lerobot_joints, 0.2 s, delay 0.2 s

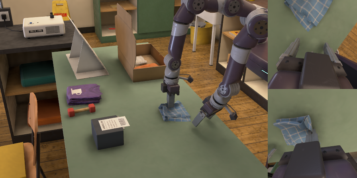R joints -1 64 6 99 -2 11 3, 448 -182 23, 0 -1 -100, 0 -100 1, 3. L joints -26 20 88 64 133 23 -169, 354 -22 25, 23 -43 -88, -89 -45 -1, 85. Torso joints 813. Base. Camera 926 1085 815, -20 -86 -47, -97 23 -1
{"right_j1.pos": -1.3, "right_j2.pos": 64.1, "right_j3.pos": 6.1, "right_j4.pos": 99.3, "right_j5.pos": -2.1, "right_j6.pos": 10.6, "right_j7.pos": 3.4, "right_grip.pos": 3, "left_j1.pos": -25.6, "left_j2.pos": 19.9, "left_j3.pos": 88.0, "left_j4.pos": 63.9, "left_j5.pos": 132.8, "left_j6.pos": 22.8, "left_j7.pos": -169.4, "left_grip.pos": 90, "t1.pos": 813.3, "forward.pos": 0.0, "left.pos": 0.0, "turn_left.pos": 0.0}

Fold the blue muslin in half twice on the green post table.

{"right_j1.pos": -0.6, "right_j2.pos": 64.2, "right_j3.pos": 6.1, "right_j4.pos": 99.4, "right_j5.pos": -2.4, "right_j6.pos": 10.4, "right_j7.pos": 3.1, "right_grip.pos": 6, "left_j1.pos": -26.8, "left_j2.pos": 19.1, "left_j3.pos": 89.6, "left_j4.pos": 63.9, "left_j5.pos": 138.7, "left_j6.pos": 23.8, "left_j7.pos": -171.7, "left_grip.pos": 90, "t1.pos": 813.7, "forward.pos": -0.2, "left.pos": 0.0, "turn_left.pos": 0.0}
